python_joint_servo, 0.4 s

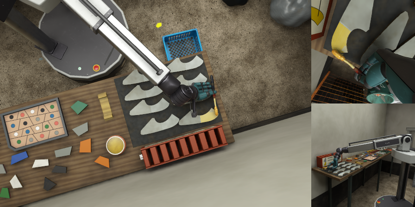R joints 16 76 273 36 -62 119, 878 -98 848, 76 58 -29, -32 -5 -94, 6, tips 14 36 122, 21 58 122, 4 56 123, -13 55 120, -28 55 107. Torso joints 698. Base. Camera 727 -356 2144, -4 8 -100, 90 44 0
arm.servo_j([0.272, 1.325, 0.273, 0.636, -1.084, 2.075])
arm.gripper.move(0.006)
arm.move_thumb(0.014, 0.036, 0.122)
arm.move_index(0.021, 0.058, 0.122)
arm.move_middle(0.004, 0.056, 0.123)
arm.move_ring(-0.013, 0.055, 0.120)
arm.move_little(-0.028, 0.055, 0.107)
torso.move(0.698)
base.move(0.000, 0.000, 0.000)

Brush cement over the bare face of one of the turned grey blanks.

arm.servo_j([0.324, 1.315, 0.241, 0.650, -1.106, 2.022])
arm.gripper.move(0.000)
arm.move_thumb(0.017, 0.053, 0.115)
arm.move_index(0.020, 0.052, 0.121)
arm.move_middle(0.004, 0.052, 0.121)
arm.move_ring(-0.012, 0.050, 0.118)
arm.move_little(-0.027, 0.055, 0.107)
